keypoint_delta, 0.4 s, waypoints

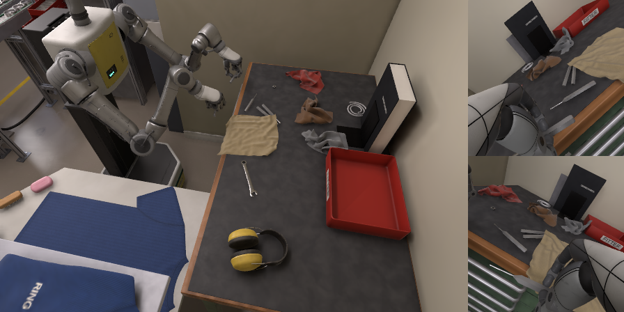R -89 827 936, 8 98 17, 98 -5 -17, 0, tips 18 40 122, 19 62 123, 7 48 68, -11 47 60. L -7 817 1160, 9 100 -3, -94 9 33, 0, tips 18 -40 122, 19 -62 124, 7 -49 68, -11 -46 61. Base. Camera 1820, -1 78 62, 100 1 0

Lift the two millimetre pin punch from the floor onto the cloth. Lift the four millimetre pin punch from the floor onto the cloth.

R499499502500500501500499501t498508496i501493497m500500501r500500500 L498499503501500498501500498t497491496i501507497m500500500r500500500 B515490500
